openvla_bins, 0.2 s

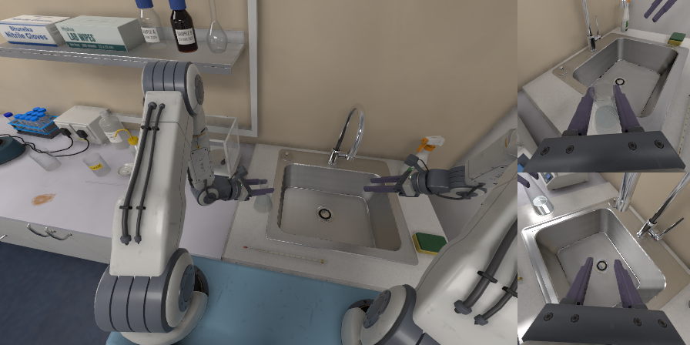R 393 43 709, -48 9 87, 71 -54 45, 40. L 31 49 740, 76 -2 65, 50 65 -57, 36. Camera 731, 0 -66 -75

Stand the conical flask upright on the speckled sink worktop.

102 153 122 125 120 111 127 116 137 132 128 127 127 81
